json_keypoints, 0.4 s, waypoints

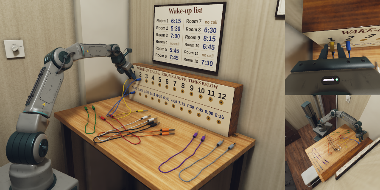R 801 23 163, 61 -20 -77, -31 -95 0, 29. Camera -376 -720 497, 83 47 -31, 50 -87 2
{"arm": {"points": [728.4, 47.1, 255.1, 809.1, 46.6, 162.9, 793.9, -0.3, 163.1]}}

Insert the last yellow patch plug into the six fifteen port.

{"arm": {"points": [697.5, 59.8, 259.6, 778.3, 59.4, 167.6, 763.2, 12.4, 167.8]}}
